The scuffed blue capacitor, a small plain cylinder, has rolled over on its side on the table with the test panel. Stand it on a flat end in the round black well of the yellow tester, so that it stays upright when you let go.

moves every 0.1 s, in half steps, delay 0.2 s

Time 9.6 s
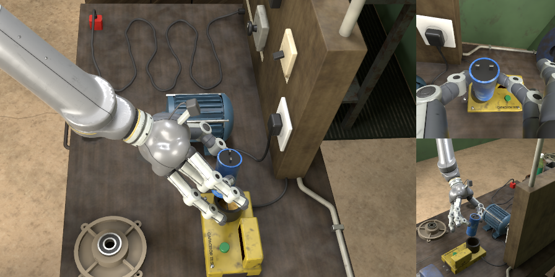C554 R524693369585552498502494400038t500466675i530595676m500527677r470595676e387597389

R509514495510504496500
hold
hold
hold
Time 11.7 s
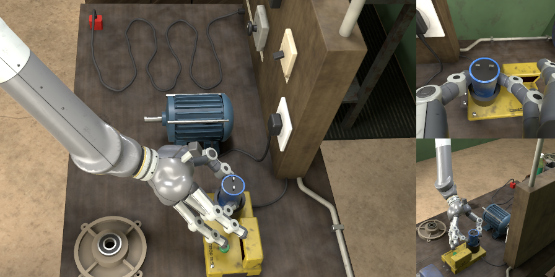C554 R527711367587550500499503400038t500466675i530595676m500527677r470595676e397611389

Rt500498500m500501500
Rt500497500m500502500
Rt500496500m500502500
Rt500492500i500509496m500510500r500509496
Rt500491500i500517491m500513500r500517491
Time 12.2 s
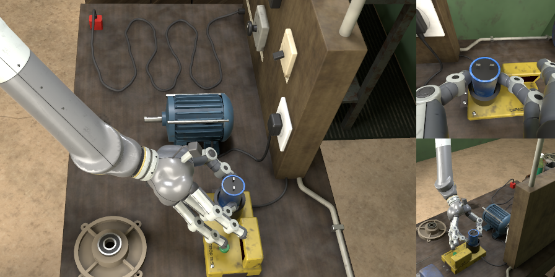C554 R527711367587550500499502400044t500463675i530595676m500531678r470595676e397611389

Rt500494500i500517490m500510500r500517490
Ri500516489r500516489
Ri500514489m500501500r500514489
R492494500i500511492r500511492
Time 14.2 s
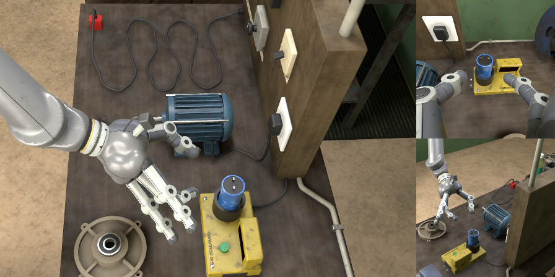C554 R506692367587550500499502400063t500456675i530623658m500542678r470623658e377591389

hold
hold
hold
hold
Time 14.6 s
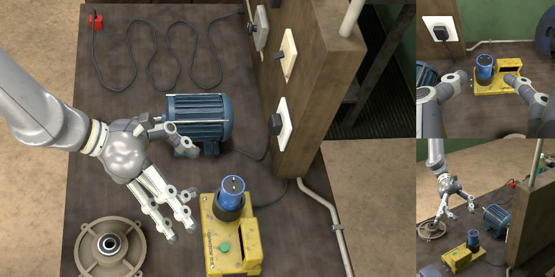C554 R506692367587550500499502400063t500456675i530623658m500542678r470623658e377591389

done
